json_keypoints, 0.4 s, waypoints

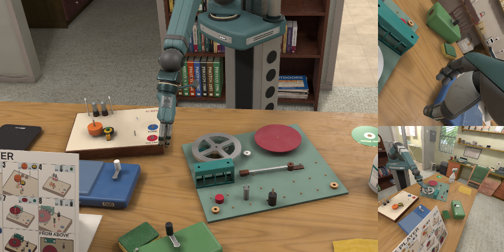R 652 431 122, 16 -12 -98, 64 77 1, 53, tips 15 13 125, 24 81 125, 6 81 125. Base. Camera 1189 1406 924, -45 -69 -57, -81 58 -6
{"arm": {"points": [632.7, 445.1, 239.6, 628.3, 403.2, 121.4, 675.2, 459.2, 122.4], "thumb": [14.9, 12.9, 124.6], "index": [23.9, 80.9, 125.4], "middle": [6.5, 81.0, 125.0]}, "base": [0.0, 0.0, 0.000]}

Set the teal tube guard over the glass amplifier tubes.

{"arm": {"points": [553.4, 594.4, 230.8, 577.3, 547.9, 116.9, 601.4, 616.4, 117.1], "thumb": [15.0, 13.0, 124.6], "index": [23.8, 80.9, 125.3], "middle": [6.5, 81.1, 124.9]}}
